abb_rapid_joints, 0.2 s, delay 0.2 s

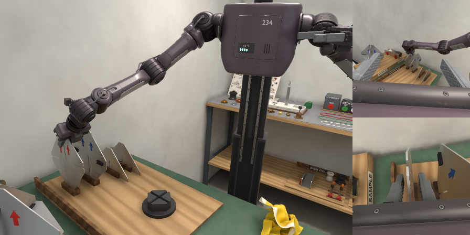R joints 39 35 -24 44 -5 -84 -72, 551 -602 214, -17 -65 -74, -96 29 -4, 26. L joints -21 43 56 144 -62 44 -104, 333 173 618, 32 -94 -7, -94 -33 3, 110. Torso joints 940. Base. Camera 1216 129 634, -87 -37 -33, -40 92 2
T_ROB_R: MoveAbsJ [38.6,35.4,-24.1,44.2,-4.8,-84.1,-72.0], vmax, fine, tool0;
T_ROB_R: g_MoveTo 26.0;
T_ROB_L: MoveAbsJ [-21.2,43.2,55.8,144.0,-61.6,43.5,-103.5], vmax, fine, tool0;
T_ROB_L: g_MoveTo 110.0;
Set_torso [939.9];
Set_base [0.0,0.0,0.0];

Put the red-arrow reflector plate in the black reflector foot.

T_ROB_R: MoveAbsJ [38.7,35.4,-24.2,43.9,-4.8,-84.1,-72.0], vmax, fine, tool0;
T_ROB_R: g_MoveTo 0.0;
